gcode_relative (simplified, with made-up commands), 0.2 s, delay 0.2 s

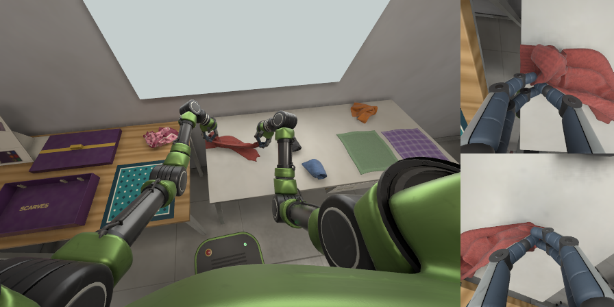R 576 -278 888, 0 0 -100, -78 -62 0, 0, tips 0 -5 145, 12 -2 145, -12 3 147. L 684 -10 862, 0 0 -100, -4 -100 0, 0, tips 0 3 146, 12 -9 148, -12 0 146. Base. Head -11 57. Camera 104 -14 1589, 53 -10 -84, -19 -98 0

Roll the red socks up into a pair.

T1 G91 G1 X8.7 Y-8.5 Z5.4 A0.0 B0.0 C0.0 S0.1
T2 G91 G1 X5.9 Y-7.2 Z11.4 A0.0 B0.0 C0.9 S0.0
